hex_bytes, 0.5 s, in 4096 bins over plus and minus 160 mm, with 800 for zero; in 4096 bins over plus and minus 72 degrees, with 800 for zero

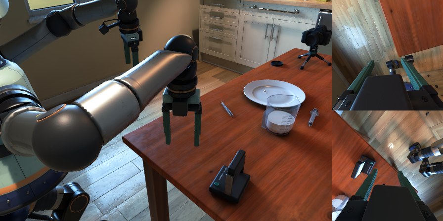R 19 405 499, -1 100 0, -99 -1 17, 60. L -143 350 862, -7 98 16, 41 17 -90, 80. Camera 614, -3 53 84, 100 5 0

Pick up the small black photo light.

7042D69868057FD9E14007EB83182383F80887A000
